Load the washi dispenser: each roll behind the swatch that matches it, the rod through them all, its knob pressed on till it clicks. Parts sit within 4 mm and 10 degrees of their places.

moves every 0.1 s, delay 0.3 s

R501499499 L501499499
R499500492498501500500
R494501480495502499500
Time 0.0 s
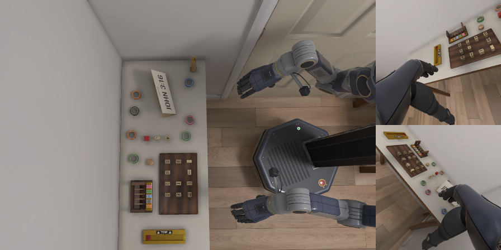C581 R561771332500600500406500465096t515488623i521606624m504606625r487607622l472604602e634778343 L554785229500600500593500536096t515512623i521394624m504394625r487393622l472396602e643775222

R489501467493503498500 L502500500
R486502457493503498500
R485503452492503498500
R484503451492503498500
R484503452493503498500
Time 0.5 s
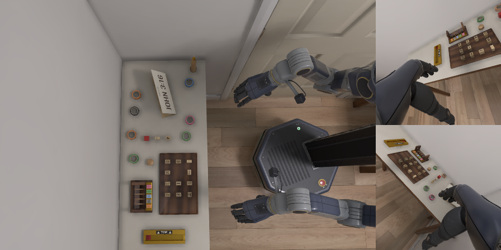C581 R558771321503600492405500468096t515488623i521606624m504606625r487607622l472604602e631778343 L554785229500600500593500536096t515512623i521394624m504394625r487393622l472396602e643775222

R485504453493503499500e479495502
R487505458494503499500
R490504467495502499500
R494502480
R499501492498501501500
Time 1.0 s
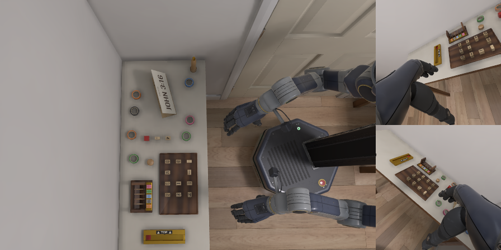C581 R548774294506598479404500473096t515488623i521606624m504606625r487607622l472604602e620776344 L554785229500600500593500536096t515512623i521394624m504394625r487393622l472396602e643775222

hold
hold
hold
hold
R501499500
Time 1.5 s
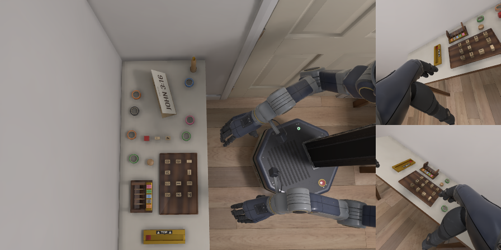C581 R546775287506597475403500475096t515488623i521606624m504606625r487607622l472604602e617775343 L554785229500600500593500536096t515512623i521394624m504394625r487393622l472396602e643775222

hold
R502499500
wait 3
B502500498
B508500493
B515501486
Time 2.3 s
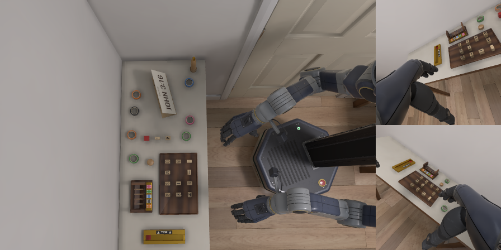C581 R546775287506597475403499475096t515488623i521606624m504606625r487607622l472604602e617775343 L554785229500600500593500536096t515512623i521394624m504394625r487393622l472396602e643775222

B523501478
B530501471
B536501466
B542501461
B547501456
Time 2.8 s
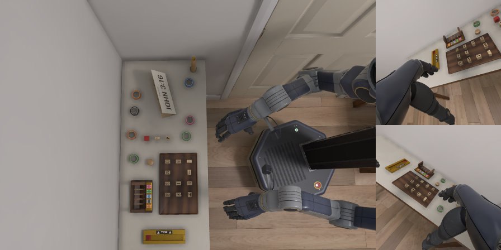C581 R540775291504597474402499480096t515488623i521606624m504606625r487607622l472604602e614775343 L545785232500600500595500531096t515512623i521394624m504394625r487393622l472396602e635775220

B551501451
B553501449
B555501447
B556501446
B556501447
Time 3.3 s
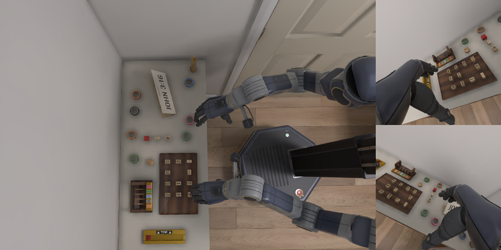C581 R520775304500597474400499497096t515488623i521606624m504606625r487607622l472604602e602775343 L515785245500600500599500515096t515512623i521394624m504394625r487393622l472396602e604775219

B555501448
B553501450
B549501453
B545501457
B540501462
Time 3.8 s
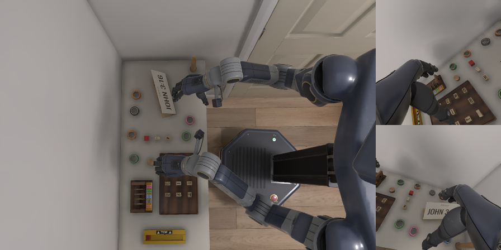C581 R499775324495597474401500517096t515488623i521606624m504606625r487607622l472604602e588775346 L483785268501600500600499494096t515512623i521394624m504394625r487393622l472396602e565775224

B534501468
B527501474
B520501480
B513501487
hold
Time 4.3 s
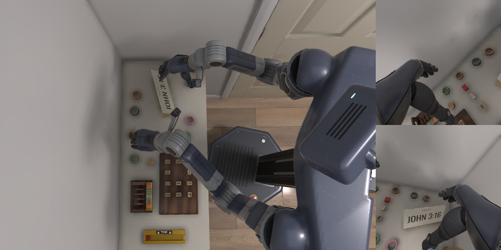C581 R487775341492597475405500530096t515488623i521606624m504606625r487607622l472604602e577776350 L463786287501600500598499481096t515512623i521394624m504394625r487393622l472396602e535775234

hold
hold
hold
hold
hold
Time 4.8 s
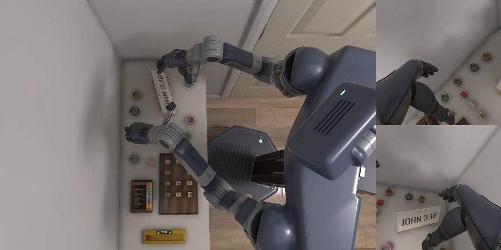C581 R485775346491597476406499534096t515488623i521606624m504606625r487607622l472604602e575776352 L459785293500600500597500477096t515512623i521394624m504394625r487393622l472396602e528775237

hold
hold
hold
hold
hold
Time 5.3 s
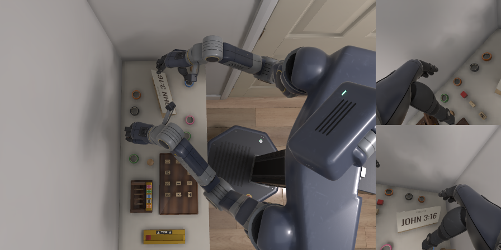C581 R484775346491597476406500534096t515488623i521606624m504606625r487607622l472604602e575775352 L458785294501600500597499477096t515512623i521394624m504394625r487393622l472396602e528775237

R500504499e499504501 L500504499e499504500
R500511499e499511501 L500511499e499511500
R501518499e500518500 L501518499e500518500
R501523499e502522497 L501524499e501521499
R501524499e502522496 L501524499e501521499
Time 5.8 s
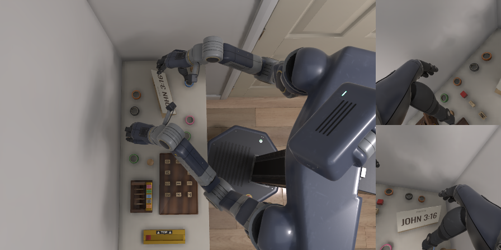C581 R485776346491597476406499534096t515488623i521606624m504606625r487607622l472604602e575776352 L459786293500600500597500477096t515512623i521394624m504394625r487393622l472396602e528776237

R501521499e501520499 L501521499e500520500
R501520499e500520500 L501519499e500520501
R501519499e499520501 L501519499e499520501
R501516499e498519504 L501516499e498520501
R501509498e496514508 L501510499e497516502
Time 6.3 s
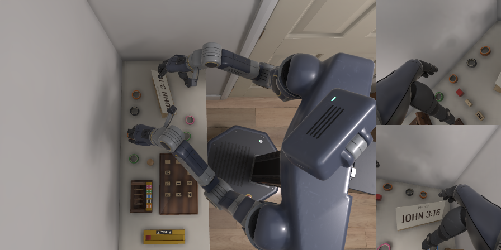C581 R485789346491597476406500534096t515488623i521606624m504606625r487607622l472604602e575787350 L459799293501600500597500477096t515512623i521394624m504394625r487393622l472396602e529787236

hold
hold
hold
hold
hold
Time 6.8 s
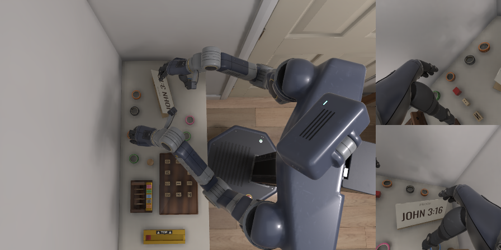C581 R485795346491597476406499534096t515488623i521606624m504606625r487607622l472604602e574796352 L459805293501600500597500477096t515512623i521394624m504394625r487393622l472396602e528796237

L500500499
Li498500500m500512501r500507501l500501500
Li496500500m500543488r500533498l502518507
Li495500500m501558464r502561474l505549500
Lm502544455r502555453l507562474
Li498500500m502520466r504530452l505543455
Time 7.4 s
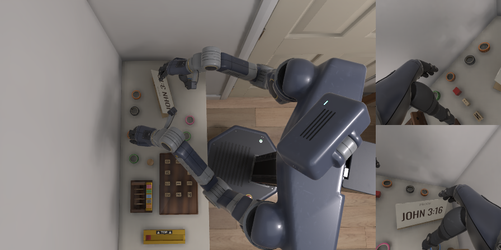C581 R485795346491597476406500534096t515488623i521606624m504606625r487607622l472604602e574795352 L459805293501600500597499477096t515512623i521394624m504396626r487395622l472396602e528795237

Lm501505485r502507473l503515461
Lm500502493l501500480
Lm500500495r500500495
L505501501498502502500t500493501i500507501r500499496l501500497
L512504506493507505500t500488501i500511501
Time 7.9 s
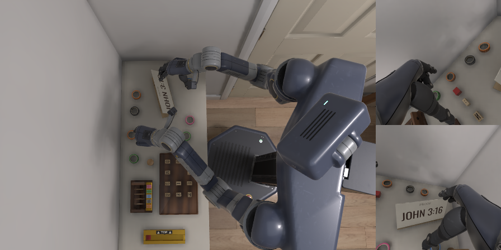C581 R485795346491597476406500534096t515488623i521606624m504606625r487607622l472604602e574795352 L459805293501600500597500477072t515512623i516395624m506456579r490460572l478461567e528795237

L520507511489511508500t500488501i500512501l500500499
L526511514488512509500t500487500i500513500
L531514516489512509500t500488500i500512500
L533515517489512508500i500509500m500500499r500500499l500500499
L533515517488512508500t500497500i500502500m500501500l500501500
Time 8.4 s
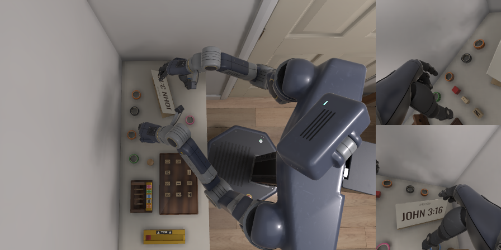C581 R485795346491597476406500534096t515488623i521606624m504606625r487607622l472604602e574795352 L462807295495600493595502470058t515503624i516404625m506456574r490460567l479461560e530796236

L534517517488512509500t500493500i500508500m500500499l500500499
L534518518489512509500t501482498i501518498m500500497r500500497l500500498
L534518517489512508500t500498500i500503500m500499500r499500500l500499500
L533519517488512508500t499505500i499493500l500500501
L532520516488512509500t499510501m500500502r500500502
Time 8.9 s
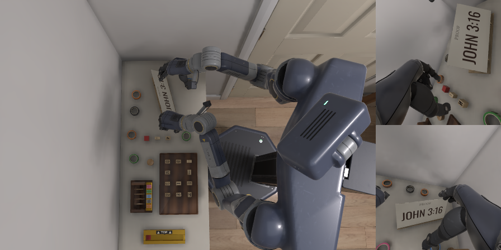C581 R485795346491597476406500534096t515488623i521606624m504606625r487607622l472604602e574795352 L480815305473592473583508445037t515489624i516418625m506457574r490460566l479461559e536798234

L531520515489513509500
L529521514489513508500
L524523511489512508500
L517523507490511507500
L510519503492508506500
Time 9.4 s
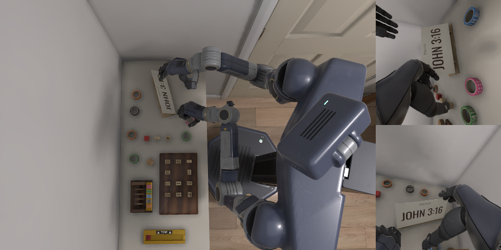C581 R485795346491597476406500534096t515488623i521606624m504606625r487607622l472604602e574795352 L496826314451579462567506426036t515488624i515418625m506456574r490460566l478461560e538798236

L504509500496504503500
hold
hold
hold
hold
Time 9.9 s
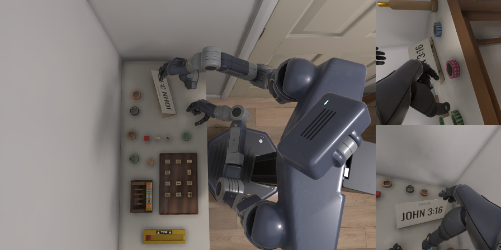C581 R485795346491597476406500534096t515488623i521606624m504606625r487607622l472604602e574795352 L504835318436565460553500415037t515489625i515418625m506456574r490460566l478461560e539798239

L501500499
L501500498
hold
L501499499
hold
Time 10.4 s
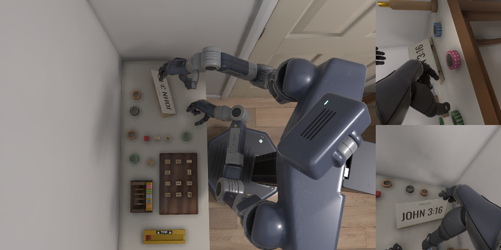C581 R485795346491597476406500534096t515488623i521606624m504606625r487607622l472604602e574795352 L504836318436566460553500415037t515489625i515418625m506456574r490460566l478461560e539798239

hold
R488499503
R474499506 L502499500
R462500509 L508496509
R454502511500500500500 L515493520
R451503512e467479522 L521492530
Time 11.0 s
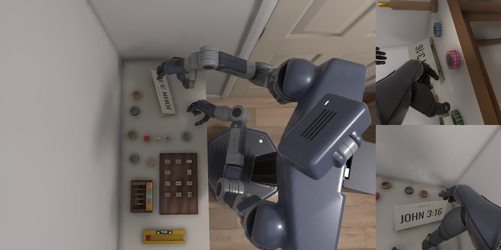C581 R481795347491597476406500534096t515488623i521606624m504606625r487607622l472604602e573795354 L504835318436566460553500415037t515489625i515418625m506456574r490460566l478461560e539798239

R454504511e469479517 L524494534
R463505509 L519501527
R473505506 L511508516
R486503501 L505507506
R496500499
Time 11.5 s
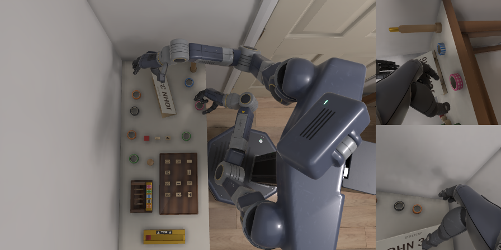C581 R456797353492597475406501534096t515488623i521606624m504606625r487607622l472604602e556784366 L513833332436565460553500415037t515489625i515418625m506456574r490460566l478461560e538793253

hold
hold
L497508498
L494515496
L494516495
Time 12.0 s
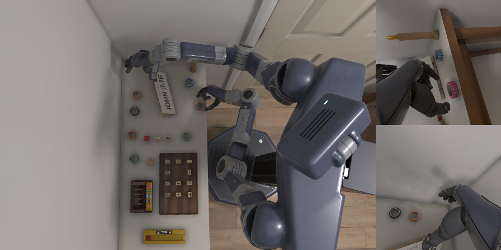C581 R451798354491597476406500534096t515488623i521606624m504606625r487607622l472604602e551781367 L515835335436565460553500415037t515489625i515418625m506456574r490460566l478461560e540790258

L496512496t500494500i500504501
L498507497t500487500i500512501
Lt500495500i500505500r500500499
L500500499t500499500i500502500r499500500
Lt500496500i500504500
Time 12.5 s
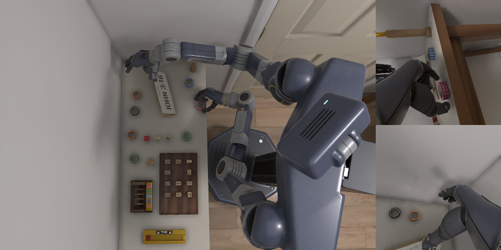C581 R451798354491597476406500534096t515488623i521606624m504606625r487607622l472604602e551781367 L512842333436565460553500415033t515486625i515420626m506456574r490460566l478461560e540791257

Lt500496500i500505500
Lt500495500
L501497498501500500500t501497499i501505499r501500500
L499489497504498498500t501492498i501510498m500500498r501500498l501500498
L496481493506496496500t501488497i501513497m500500497r500500497
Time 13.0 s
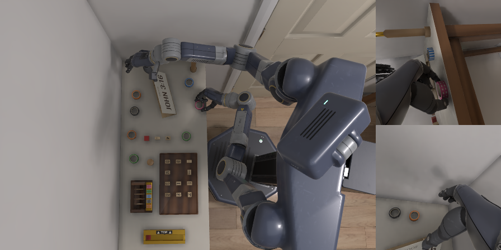C581 R451798355491597476406500534096t515488623i521606624m504606625r487607622l472604602e551781367 L512843333436566460553500415024t515480625i515427626m506456574r489460566l478461560e540791257

L490480484510495494500m500500497l501500497
L483483475514493493500m500500497r500500497
L478485468515491493500m500500497r500500497l501500497
L476486465514491492500i502512498m500500497
L474487463514491492500m500500497r500500497l500500498
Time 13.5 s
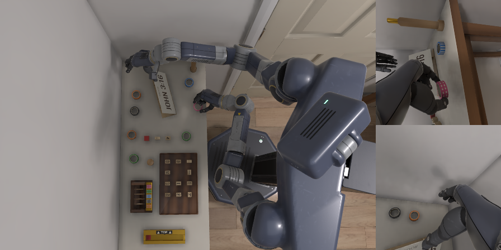C581 R451798355491597475406500534096t515488623i521606624m504606625r487607622l472604602e551781367 L509836329443575465558506419021t515479624i515429625m506456571r490460563l479461557e538794250

L473488461515491493500m500500497l500500498
L472490459515492493500
L471491457515492492500m500500497r500499498l500499498
L471491457515491492500
L471491457514491492500
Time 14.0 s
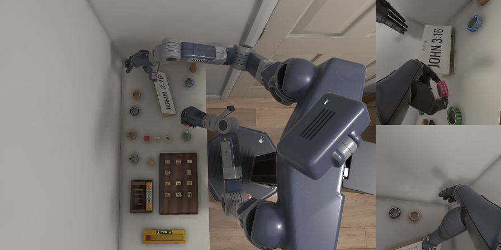C581 R451798354491597476406500534096t515488623i521606624m504606625r487607622l472604602e551781367 L497830312459589479571517432021t515479624i515429626m506456566r490460559l479461554e544801227

L471492456514492492500m500499499r500499499l500499499
L470493456515492493500
L470494456515491493500
L471495456515491492500r499499499l500499499
L471495457515491492500
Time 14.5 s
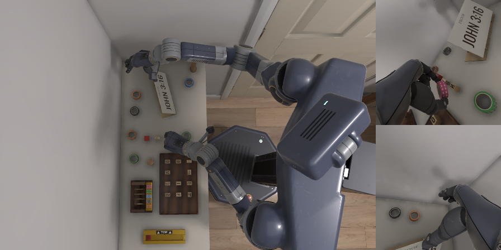C581 R451798354491597476406500534096t515488623i521606624m504606625r487607622l472604602e551781367 L480825287477597503585521452022t515479624i515429626m506456563r490459557l478459552e560801214

L471496457515491492500
L472497458515492492500
L473498459515492492500
L474499460515492491500
L475500462515492491500
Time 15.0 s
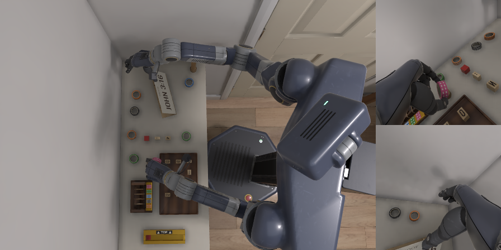C581 R451798354491597476406500534096t515488623i521606624m504606625r487607622l472604602e551781367 L464822264489595528595519473022t515479624i515429626m506455563r490458556l478458551e565800216

L477502464515491492500
L479504467515491492500
L483508473514492492500
L488510480513492493500
L494506489508495496500
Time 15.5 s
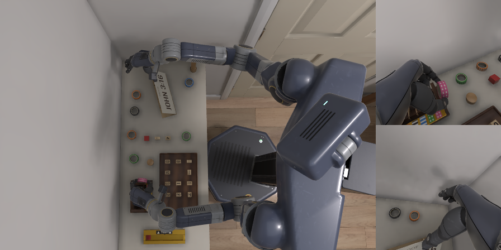C581 R451798354491597476406500534096t515488623i521606624m504606625r487607622l472604602e551781367 L450822244497584553599508493022t515479624i515429626m506455563r490458556l478458551e553801222

hold
hold
hold
hold
L501500500
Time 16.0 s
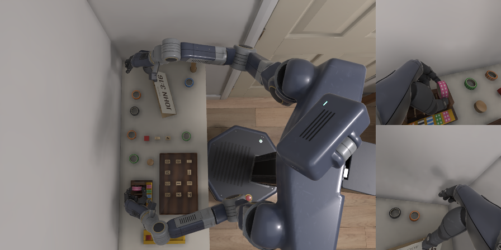C581 R451798354491597476406500534096t515488623i521606624m504606625r487607622l472604602e551781367 L445825237498575566600500502022t515479624i515429626m506455563r490458556l478458551e546801223

L501500501
hold
L501500500
hold
hold
L502505500
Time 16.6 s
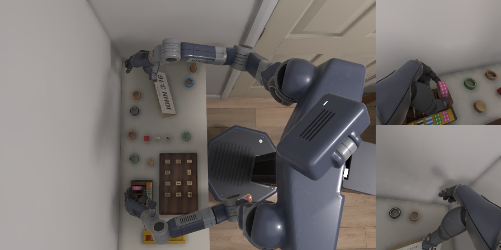C581 R451798354491597476406500534096t515488623i521606624m504606625r487607622l472604602e551781367 L445825238498576566600500502022t515479624i515429626m506455563r490458556l478458551e546801223

L503511500500499500500
L502512501
L501510501
L501510501
L501510501
L501510500
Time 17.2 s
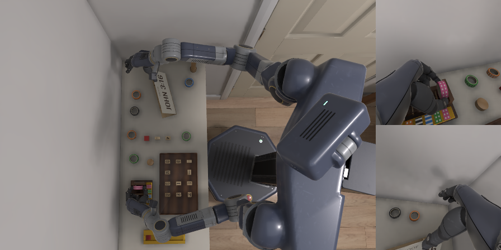C581 R451798354491597476406500534096t515488623i521606624m504606625r487607622l472604602e551781367 L446830238498576566600500503022t515479624i515429626m506455563r490458556l478458551e547801223

L501508500t500491499i501509498r500499500
L501505499t500497500i500503500r500499500
Lt500501500i500499500r500501500
Lt500502500i500498500r500501500
Lt500503500i500497500
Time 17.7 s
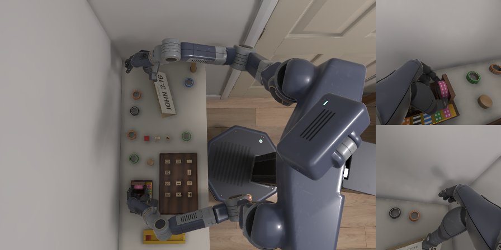C581 R451798354491597476406500534096t515488623i521606624m504606625r487607622l472604602e551781367 L446835239498576565600500503022t515479624i515429626m506455563r490457556l478458551e548801223

L501500500t500504500i500496500
Lt500508500i500491500m500501505r500500503l500502504
Lt500506500m500502507r500501504
Lm500502507r500501507l501502507
Lm500500506
L501497499m500499504r500501504l501500505
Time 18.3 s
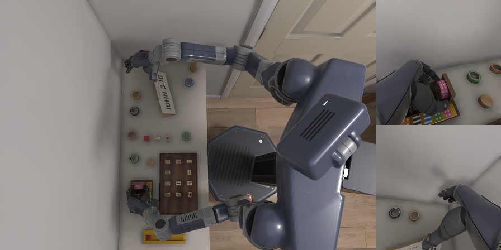C581 R451798354491597476406500534096t515488623i521606624m504606625r487607622l472604602e551781367 L446835239498576565600500503031t515485624i515422626m506456564r490458557l478459551e548801223

L501486499m500499503r500500502l501500506
L500476499501499500500r500500502l500500503
L501476500501496500500l500500499
L502482501500491500500l500500498
L502488503500487500500
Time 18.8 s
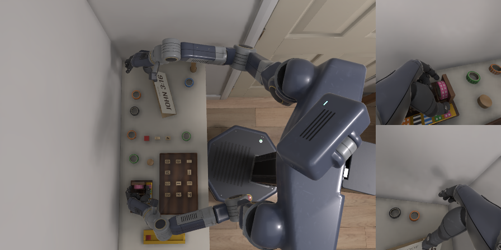C581 R451798354491597476406500534096t515488623i521606624m504606625r487607622l472604602e551781367 L446834239498576565600500503037t515489624i515417626m506457573r490460564l479461559e548801223

L502491505500484500500
L502493507500483500500
L502494510501483500500
L502496512501483500500
L501498515500483501500
